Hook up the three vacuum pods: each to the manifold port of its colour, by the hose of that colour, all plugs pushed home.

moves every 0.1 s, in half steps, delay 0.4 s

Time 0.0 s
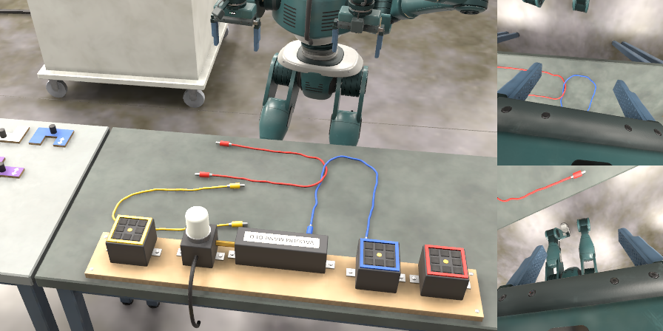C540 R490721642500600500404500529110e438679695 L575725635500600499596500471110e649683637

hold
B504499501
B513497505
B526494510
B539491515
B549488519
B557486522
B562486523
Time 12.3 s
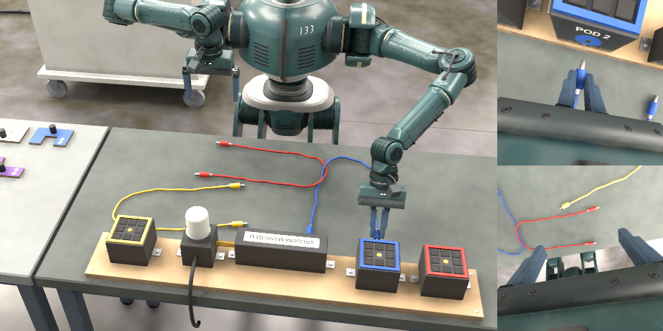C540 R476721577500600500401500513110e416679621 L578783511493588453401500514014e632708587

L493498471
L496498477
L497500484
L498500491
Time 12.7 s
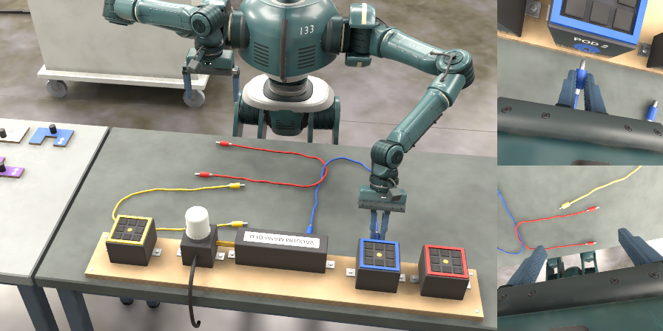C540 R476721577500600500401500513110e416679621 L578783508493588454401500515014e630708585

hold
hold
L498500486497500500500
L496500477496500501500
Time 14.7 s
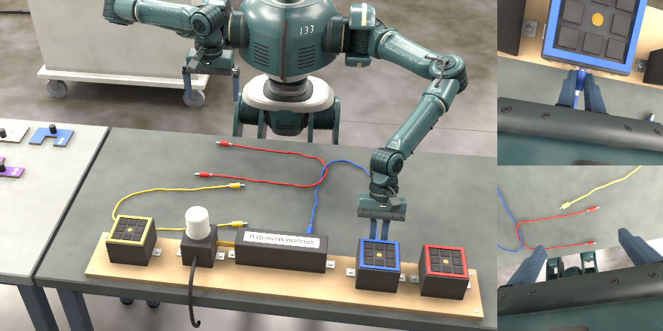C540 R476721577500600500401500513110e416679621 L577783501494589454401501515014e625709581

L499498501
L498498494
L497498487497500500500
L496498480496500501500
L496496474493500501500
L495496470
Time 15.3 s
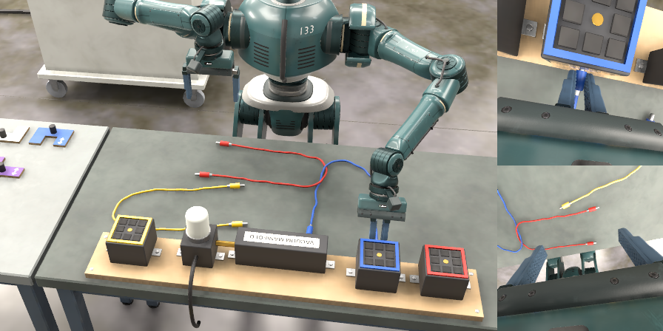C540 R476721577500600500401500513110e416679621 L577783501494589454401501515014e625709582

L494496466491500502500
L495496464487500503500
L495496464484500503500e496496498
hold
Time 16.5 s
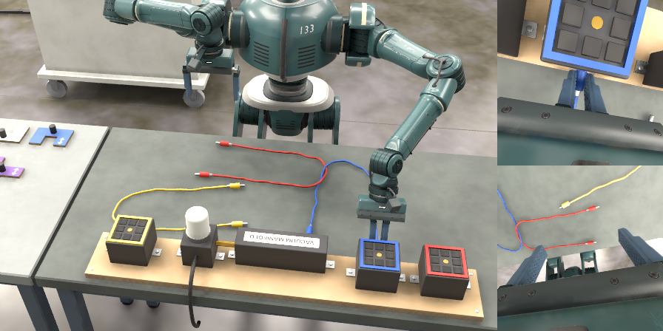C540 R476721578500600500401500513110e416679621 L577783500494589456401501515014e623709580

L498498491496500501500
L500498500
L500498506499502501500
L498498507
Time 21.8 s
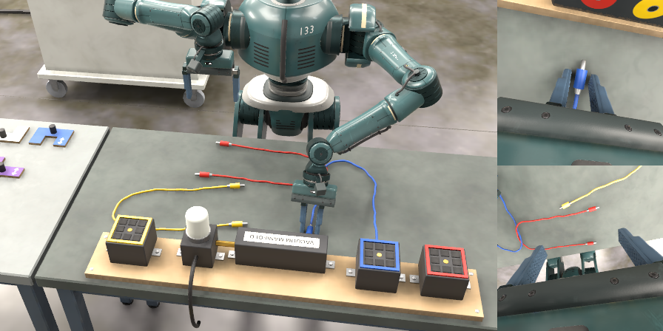C540 R476721577500600500401500513110e416679621 L538793524490588454403501522028e607712573

L500500500
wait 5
L500500500500500500472
hold
hold
hold
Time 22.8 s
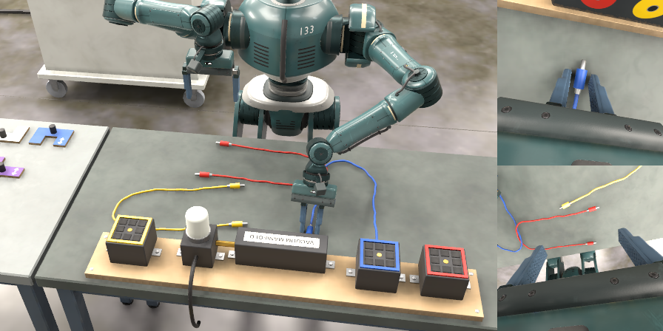C540 R476721577500600500401500513110e416679621 L538793524490588454403501522028e607712573

hold
hold
L497496500
L497480500
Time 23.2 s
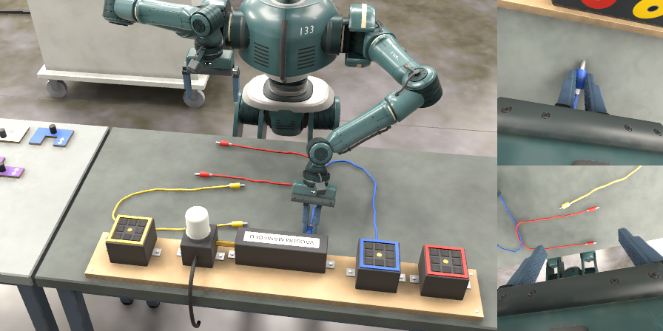C540 R476721577500600500401500513110e416679621 L538793524490588454403501522014e607712573

L490462501
L467448505501496501500
L439446509500494500500
L409460511500492500500
L396482512500492500500e403492484
L398498499500494500500
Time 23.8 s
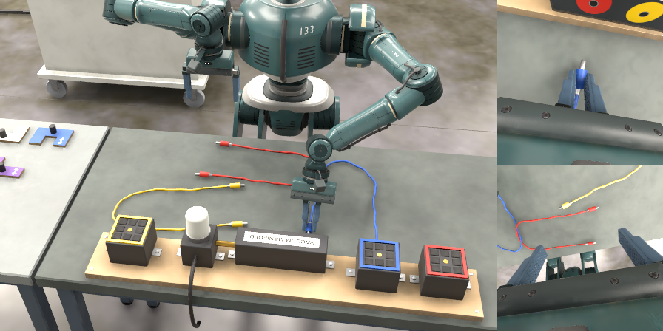C540 R476721577500600500401500513110e416679621 L537790524490588454403501523014e607710573

L413504483500496500500
L443510475500496500500
L466510474499498501500
L487506485
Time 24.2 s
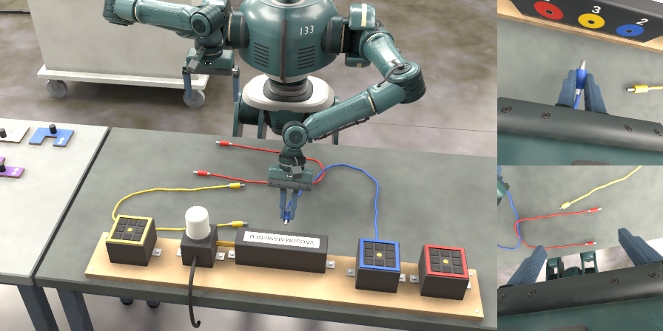C540 R476721577500600500401500513110e416679621 L523781526492588454402500518014e592707570

L498500494
hold
hold
L500500500
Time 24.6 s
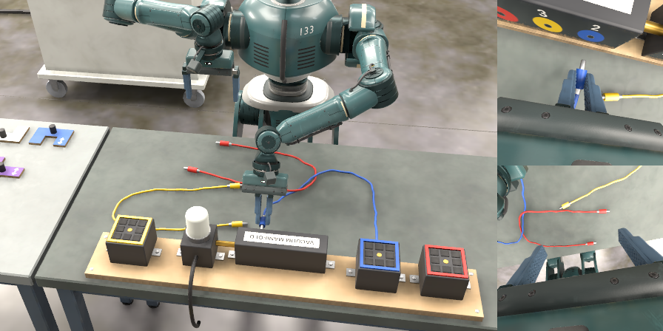C540 R476721577500600500401500513110e416679621 L507783522493588454401500515014e578710569

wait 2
L498500489
L497500479
L496500471501500499500
L496500471
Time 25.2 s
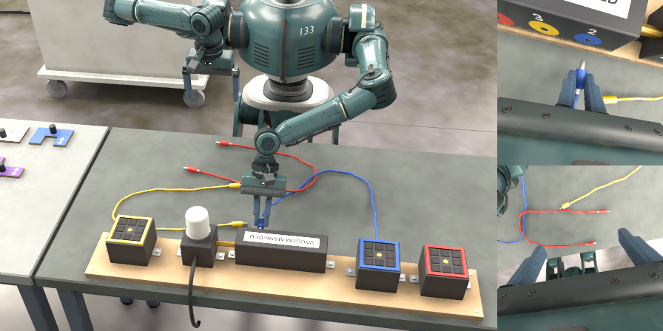C540 R476721577500600500401500513110e416679621 L506783521493588453401500515014e578711569

L496500477
L497500484
L497498487
L498498489
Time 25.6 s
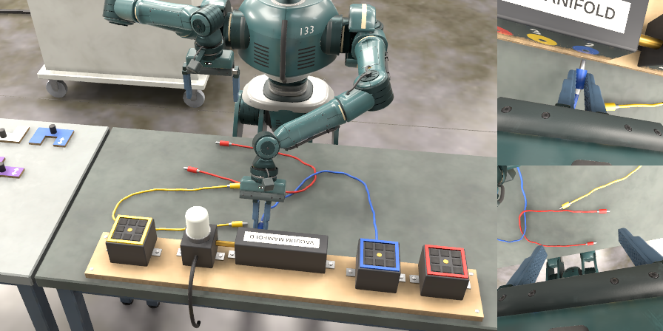C540 R476721577500600500401500513110e416679621 L506783517494588454401501515014e576712569

L499500490
hold
hold
L497502484499500501500
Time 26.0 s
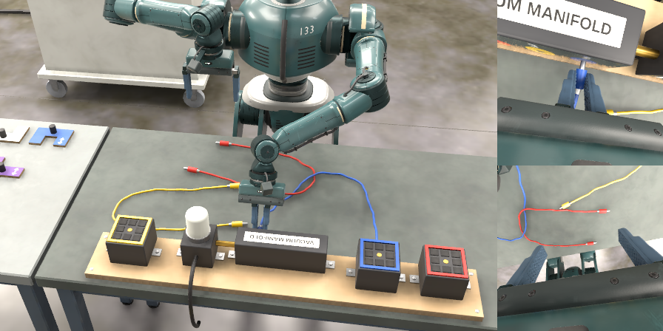C540 R476721577500600500401500513110e416679621 L505782514494589454401501515014e574713569

L496500474497500503500
L495500470496500501500
L494500466494502502500
L494500460491502502500
L494500463
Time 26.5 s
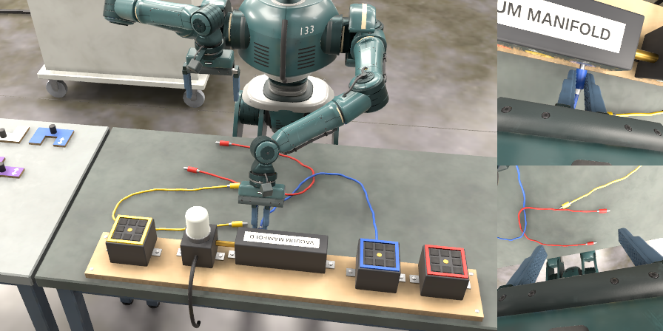C540 R476721578500600500401500513110e416679621 L505782512494589454401501514014e573713570

L494500463
hold
hold
L494500466
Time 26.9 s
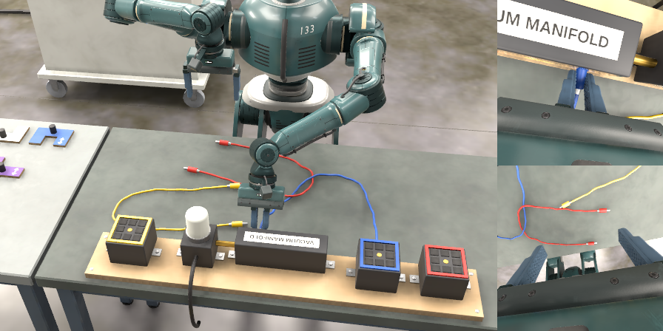C540 R476721578500600500401500513110e416679621 L505782511494589454401501515014e572715570

L496500474494500502500
L498500486497500503500
L498500494
L499500501500500503500
L499500501
hold
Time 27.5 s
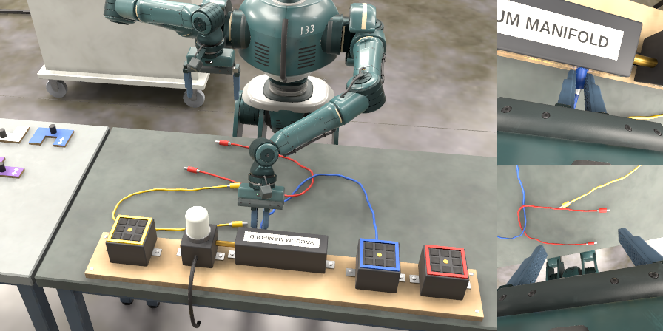C540 R476721578500600500401500513110e416679621 L505782511494589454401501515014e572715570

hold
L500500503
hold
hold
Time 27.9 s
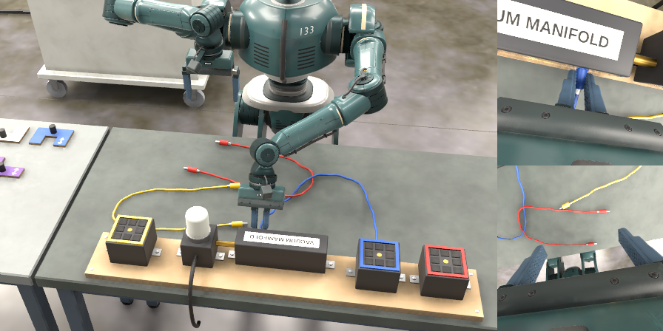C540 R476721577500600500401500513110e416679621 L505782511494589454401500515014e573714569

hold
L500500500500500500500
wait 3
L501500501500500500522
hold
hold
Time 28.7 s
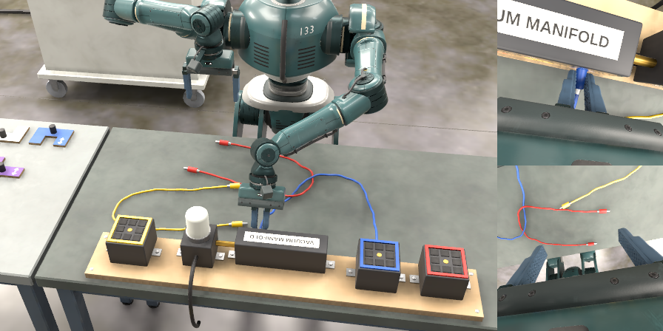C540 R476721577500600500401500513110e416679621 L505782511493588454401500515014e573714570

hold
hold
hold
R493502501 L500492503
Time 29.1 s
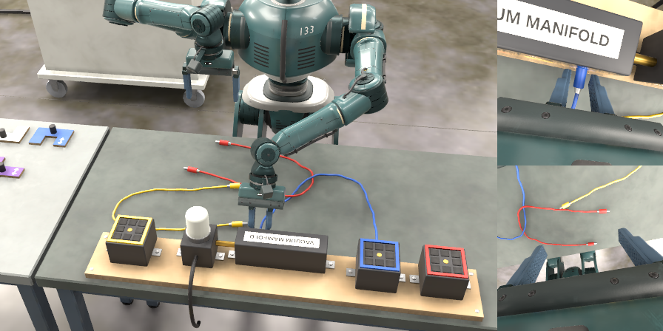C540 R476721577500600500401500513110e416679621 L505782511493588454401500515028e573714570

R473506503 L501476513
R446510508 L498458528500504500500
R414516512 L492442545500514500500
R392522513e442542562 L479446561500530500500
R380526515e443548569 L463472576501548499500
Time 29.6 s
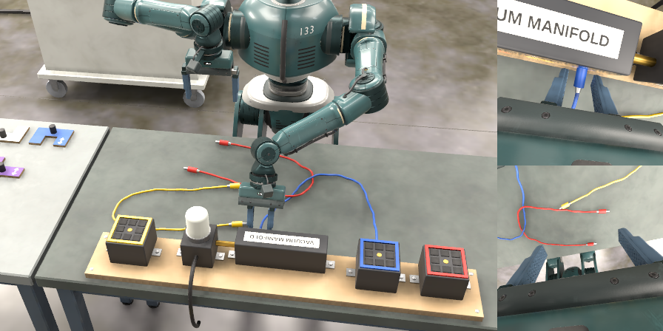C540 R475721577500600500401500513110e416679621 L505781512493588454401500515036e573714570

R371526518e449552572 L448496586501562499500
R370526516e457552570 L444508587500568500500
R374524515e466548565 L445512586501568501500
R383522515 L445512586501568501500
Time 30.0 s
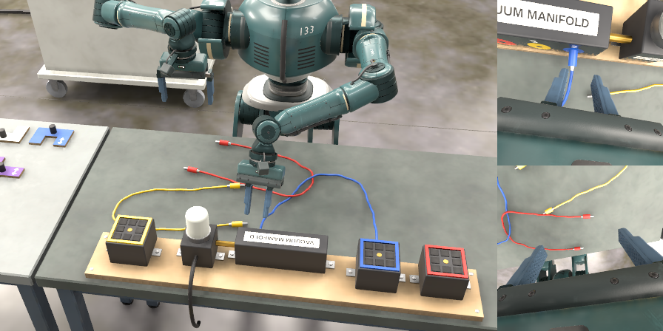C540 R459725579500600500401500513110e406686630 L503772520488588454403500525036e578707570

R397520513 L445512589501568501500
R426516510 L445512589500568500500
R456510504 L448510589501568501500
R480504502 L449510588501568501500
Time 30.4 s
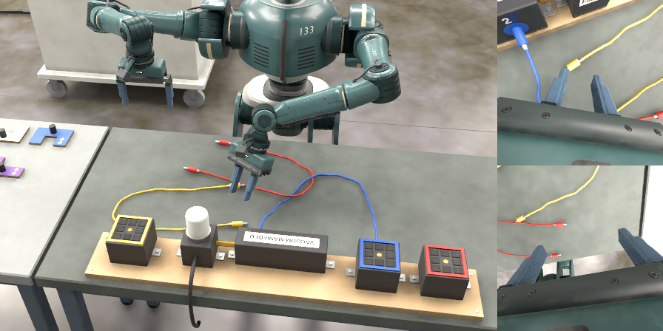C540 R433730582501600500401501513110e397697645 L492772538470589465425501566036e581707570

L449512590501568501500
L449512590499568501500e459524505
L451518589500564500500e450526507
L455528582501552501500e450528510
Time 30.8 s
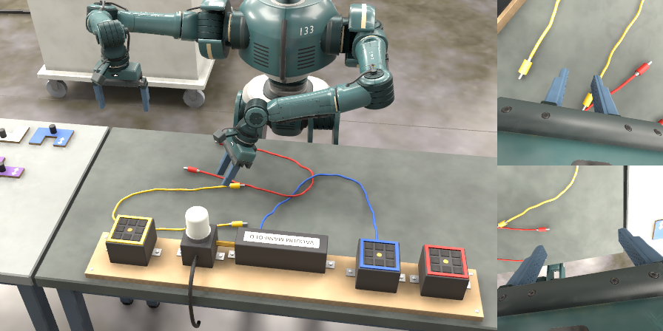C540 R416733584501600500401501513110e394703652 L479775559456589487471500596036e577711569

L462534568501536501500e454528511
L473532551500520500500e468524509
L482522532500510500500
L492514512
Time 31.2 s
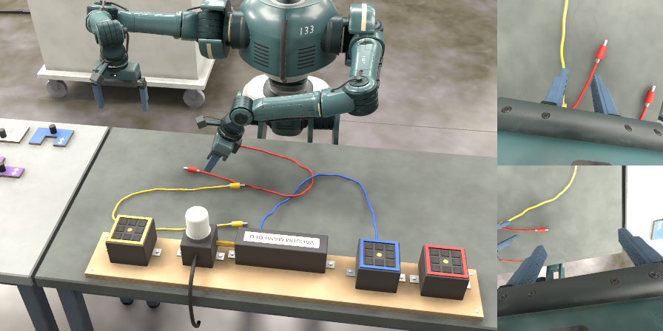C540 R416733585500600500401500513110e394703652 L468778577455589508518500598036e568716570

hold
hold
hold
L487512498499500501492
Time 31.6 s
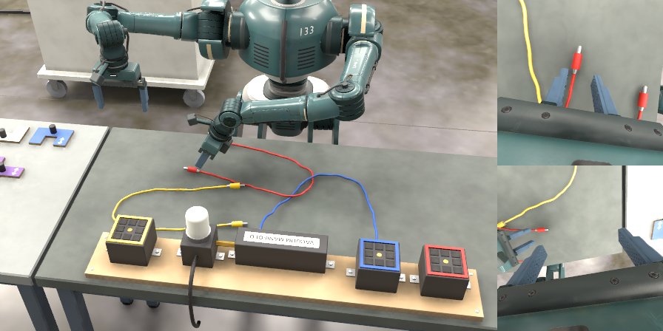C540 R416733585500600500401500513110e394704652 L463784587456589515531500595036e561721572

L473524497
L467534499
L473538503
L483532502
L493520501
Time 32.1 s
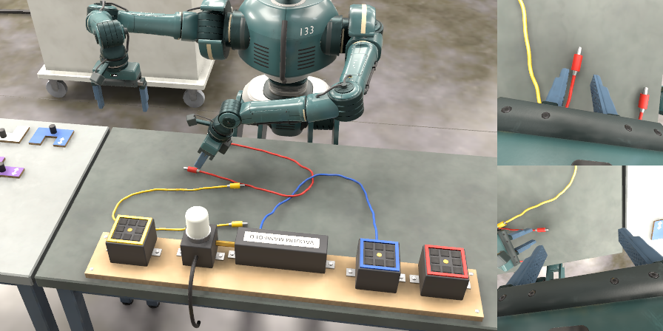C540 R416733584500600500401500513110e394704652 L462785587456588514531500595030e560722573

hold
L500504500
hold
hold
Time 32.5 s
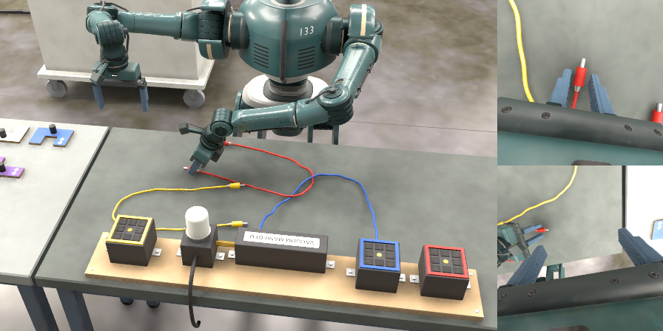C540 R416733584500600500401500513110e394704652 L456792587456589514531500595028e554727575

L500502500500500500472
hold
hold
hold
hold
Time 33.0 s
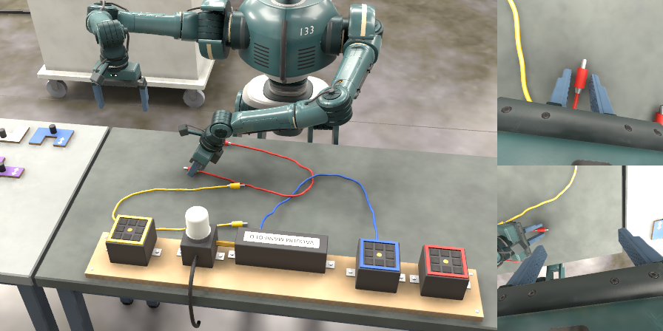C540 R416733585500600500401500513110e394704652 L456793587456588514531501595028e554728575

hold
L501490501
L501472501
L503444497
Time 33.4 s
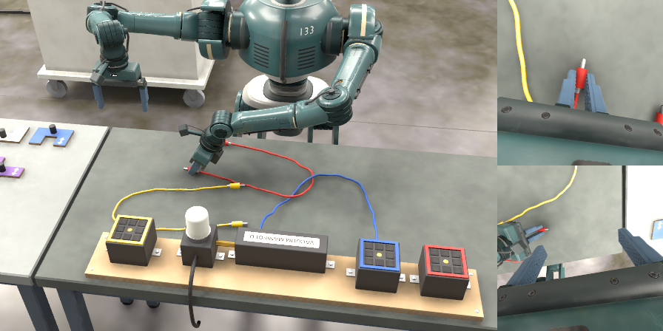C540 R416733584500600500401500513110e394704652 L456793587455588514531501595014e554728575

L510420494500498500500
L535420482500488500500
L569444466500476500500
L596472452501466499500
L608490444501462499500
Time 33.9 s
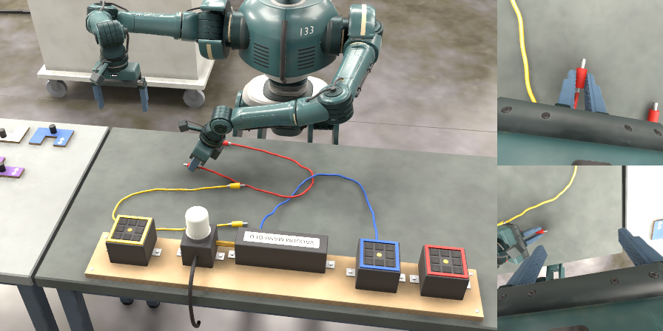C540 R416733584500600500401500513110e394704652 L456788587455588514531501595014e554725575

L614498442500462500500
L615502443500462500500
L615502443501460499500e609478508
L615502443501460499500
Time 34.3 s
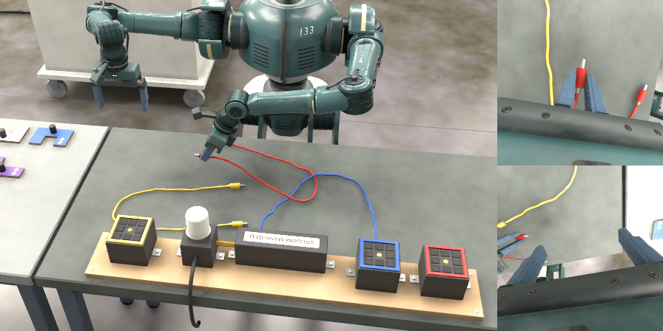C540 R416733584500600500401500513110e394704652 L469775580454588507516501599014e568715570

L615500443500460497500
L617500442499462499500
L615502443500462500500
L617502442501460499500e592498541
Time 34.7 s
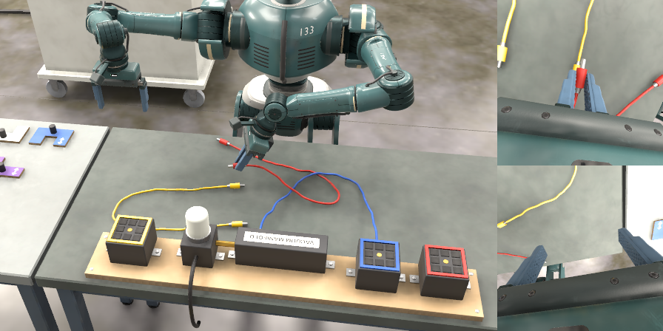C540 R416733584500600500401500513110e394704652 L493775569453588494488500599014e592711570

L615502443501460499500e582494545
L617500442499460499500
R500500500 L618500444500460500500
L618500444500462500500
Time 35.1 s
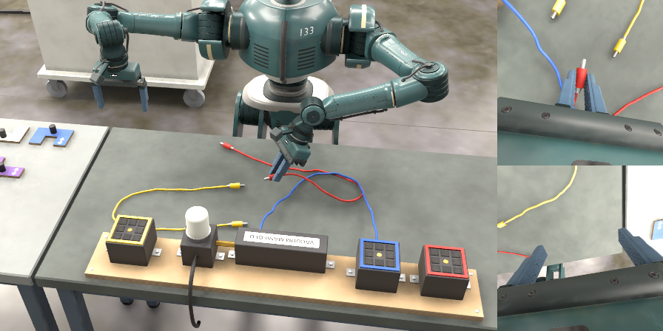C540 R416733584500600500401500513110e394704652 L518775557456588481460500592014e615710576

L618502444501462499500
L618502444500460497500e547504547
L617500445499460499500e538502543
L618498444500460500500e534500542
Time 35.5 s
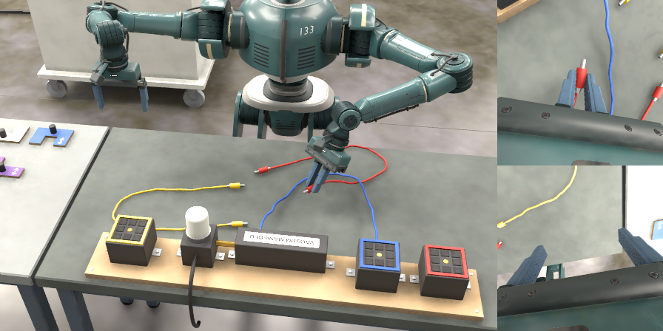C540 R416733584500600500401500513110e394703652 L543775545463588470436500577014e632710586

L617500445500462500500
L617500445500462500500
L611502447500464500500
L604508445500468500500
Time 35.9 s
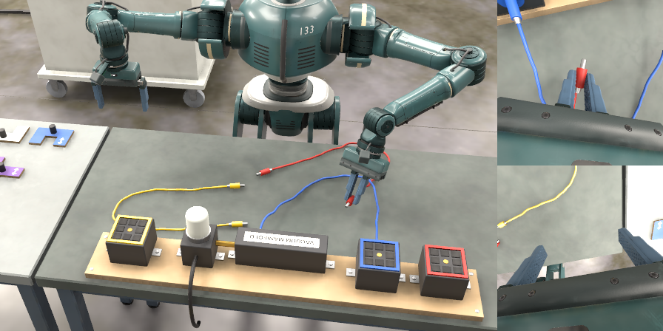C540 R416733584500600500401500513110e394703652 L568775533474588461417500555014e643712597

L585514449499476499500
L565518450499484499500
L552522454499490499500e488498484
L547524453500494500500
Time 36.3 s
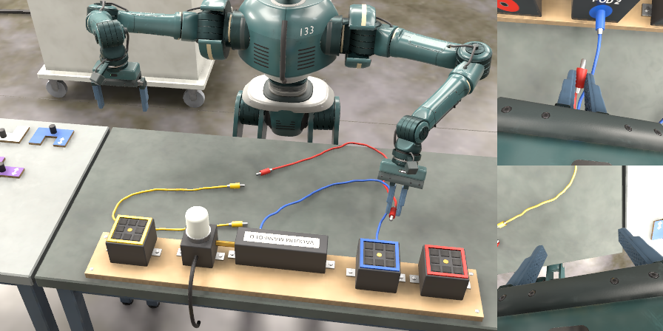C540 R416733584500600500401500513110e394704652 L593776522485588456405499530014e648713604

L542522460500494500500
L535520467
L523512477499498499500
L510504491
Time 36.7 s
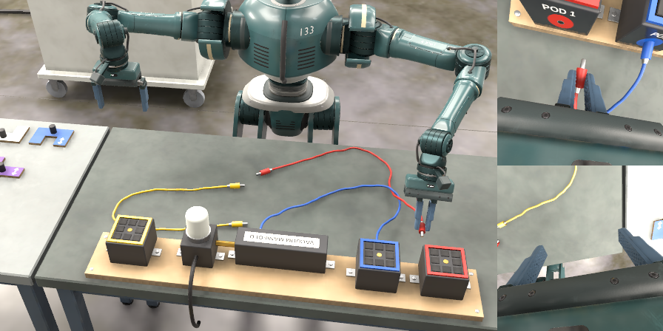C540 R416733584500600500401500513110e394704652 L607779513491588454402499518014e647714602

L501500499
L500500500
hold
L499500493
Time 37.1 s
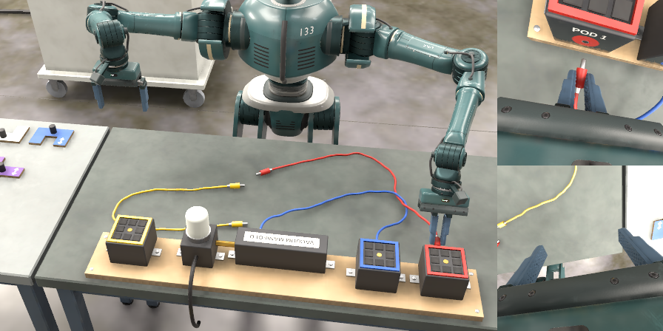C540 R416733584500600500401500513110e394704652 L615783505493588454401500515014e644715599

L497498481503500500500
L496496474504500499500
L497496476
L496498480
L497500484500500500500
